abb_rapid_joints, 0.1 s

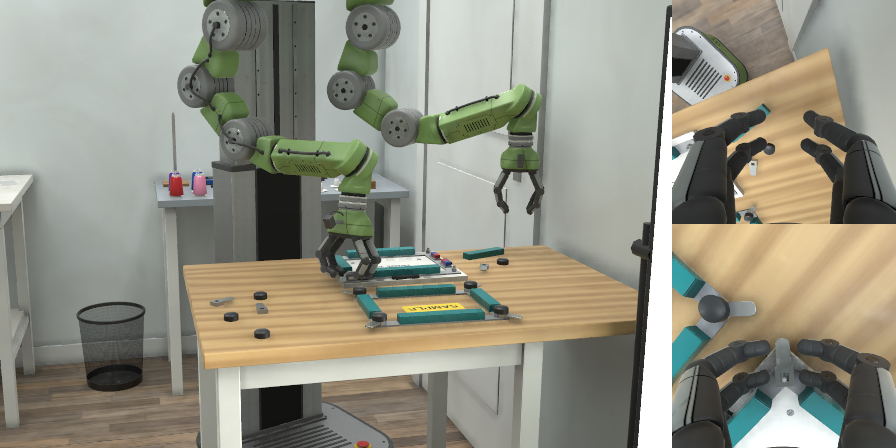R joints -19 -35 70 57 134 110 -37, 416 -127 17, 7 -16 -98, -94 -35 -1, 25, tips 18 -20 131, 18 21 131, -18 24 130, -18 -24 131. L joints 30 -21 67 64 55 -141 -111, 414 393 116, 0 0 -100, 71 71 0, 41, tips 19 29 147, 18 -28 147, -18 -28 146, -18 29 146. Torso joints 763. Base. Camera 1862 -1165 509, -80 56 -20, 57 82 0
T_ROB_R: MoveAbsJ [-19.4,-34.9,69.7,56.6,134.2,110.0,-36.5], vmax, fine, tool0;
T_ROB_R: g_MoveTo 25.3;
T_ROB_R: Set_thumb [18.5,-20.5,130.9];
T_ROB_R: Set_index [18.4,20.8,130.8];
T_ROB_R: Set_middle [-18.4,23.5,130.4];
T_ROB_R: Set_ring [-18.4,-23.9,131.3];
T_ROB_L: MoveAbsJ [30.4,-20.9,66.9,63.5,54.9,-141.2,-110.6], vmax, fine, tool0;
T_ROB_L: g_MoveTo 41.4;
T_ROB_L: Set_thumb [18.6,29.0,146.9];
T_ROB_L: Set_index [18.4,-28.5,146.9];
T_ROB_L: Set_middle [-18.4,-28.3,146.4];
T_ROB_L: Set_ring [-18.4,28.7,146.5];
Set_torso [762.7];
Set_base [0.0,0.0,0.0];

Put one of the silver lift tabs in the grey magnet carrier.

T_ROB_R: MoveAbsJ [-19.6,-36.0,71.4,57.4,133.1,111.9,-37.6], vmax, fine, tool0;
T_ROB_R: g_MoveTo 5.1;
T_ROB_R: Set_thumb [18.4,-10.3,130.9];
T_ROB_R: Set_index [18.4,10.5,130.8];
T_ROB_R: Set_middle [-18.4,11.5,130.4];
T_ROB_R: Set_ring [-18.4,-22.9,130.3];
T_ROB_L: g_MoveTo 42.1;
T_ROB_L: Set_thumb [18.6,29.2,146.9];
T_ROB_L: Set_middle [-18.4,-28.4,146.3];
T_ROB_L: Set_ring [-18.4,28.8,146.4];
